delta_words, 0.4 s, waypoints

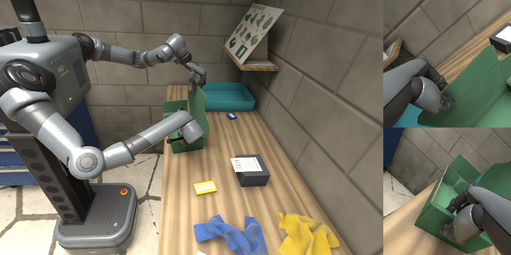R -12 609 689, 0 99 16, -20 -16 97, 0, tips 16 36 123, 24 55 123, 6 46 61, -14 43 57. L 46 393 857, 0 100 -1, -100 0 -6, 0, tips 17 -36 124, 24 -51 125, 6 -49 122, -12 -45 119. Base. Camera 662, 3 59 80, 100 -5 0

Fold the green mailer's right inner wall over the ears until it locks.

R left 7 down 13 near 4 cw 4 tipleft 2t504530486i498480489m500499502r500500500 L right 6 down 3 near 8 tipaway 0t501472488i498522490m500504498r500500500 B500500501
